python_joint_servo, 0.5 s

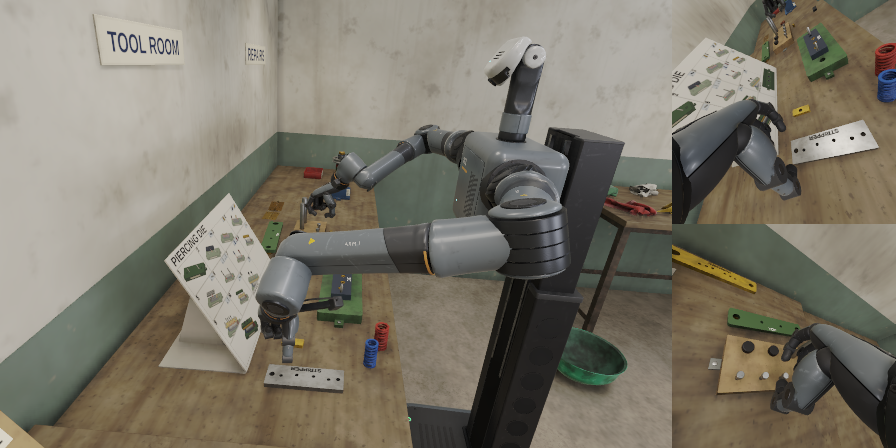R joints 34 85 -55 128 38 -70 92, 530 -307 128, -3 3 -100, 89 -46 -4, 16, tips 17 23 107, 26 68 109, 6 44 75, -13 40 67. L joints 50 91 -64 100 127 -52 -64, 516 363 109, -2 3 -100, -37 93 3, 35, tips 17 -12 112, 27 -82 113, 6 -44 75, -13 -40 67. Torso joints 687. Base. Camera 385 976 633, 7 -92 -38, -99 -10 6
right.servo_j([0.601, 1.487, -0.961, 2.235, 0.665, -1.226, 1.611])
right.gripper.move(0.016)
right.move_thumb(0.017, 0.023, 0.107)
right.move_index(0.026, 0.068, 0.109)
right.move_middle(0.006, 0.044, 0.075)
right.move_ring(-0.013, 0.040, 0.067)
left.servo_j([0.868, 1.596, -1.123, 1.753, 2.214, -0.904, -1.111])
left.gripper.move(0.035)
left.move_thumb(0.017, -0.012, 0.112)
left.move_index(0.027, -0.082, 0.113)
left.move_middle(0.006, -0.044, 0.075)
left.move_ring(-0.013, -0.040, 0.067)
torso.move(0.687)
base.move(0.000, 0.000, 0.000)

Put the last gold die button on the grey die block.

right.servo_j([0.583, 1.456, -0.965, 2.137, 0.680, -1.383, 1.861])
right.move_thumb(0.018, 0.023, 0.107)
right.move_index(0.026, 0.069, 0.109)
left.move_thumb(0.017, -0.011, 0.112)
left.move_ring(-0.013, -0.040, 0.066)
